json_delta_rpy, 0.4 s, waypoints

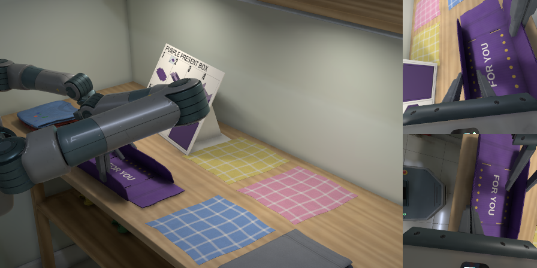R 447 -61 840, 18 22 -96, 98 -11 16, 2. L 596 16 845, 27 -51 -82, -92 11 -37, 40. Base. Camera -564 -1524 1754, 64 65 -41, 71 -71 -3

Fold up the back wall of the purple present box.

{"right": {"position": {"x": 1.0, "y": -0.4, "z": -0.9}, "rotation": {"roll": -0.1, "pitch": 0.1, "yaw": -0.3}}, "left": {"position": {"x": -16.0, "y": 1.1, "z": 1.1}, "rotation": {"roll": 0.9, "pitch": 7.4, "yaw": 0.1}, "grip": 0.31}}
